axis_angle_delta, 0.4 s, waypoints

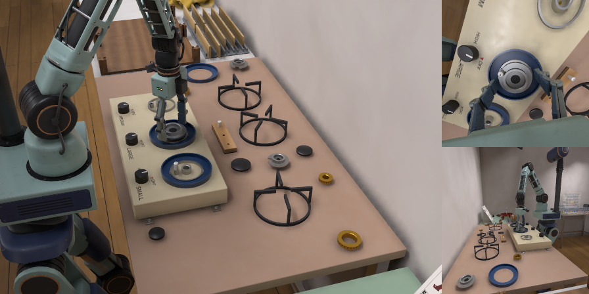R 343 244 93, 0 -1 -100, 71 71 0, 94. Base. Camera 125 -1054 966, 22 78 -59, 96 -27 0

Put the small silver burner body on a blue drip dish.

position: 0.4 -0.2 2.4; rotation: -0.01 -0.01 -1.00 3.0; gripper: 7.9
base: 0.0 0.0 0.0
